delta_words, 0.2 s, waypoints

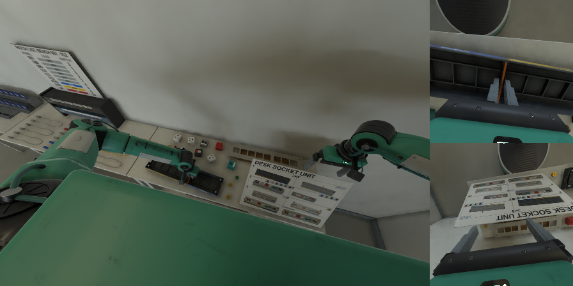R 418 513 230, 0 100 -1, -97 0 24, 110. L -144 823 330, 0 100 0, -93 0 36, 13. Base. Head 14 55. Camera 856, 0 82 57, 100 0 0

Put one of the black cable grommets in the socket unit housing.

R right 0 tipaway 0 L up 8 tipaway 0 B500500500
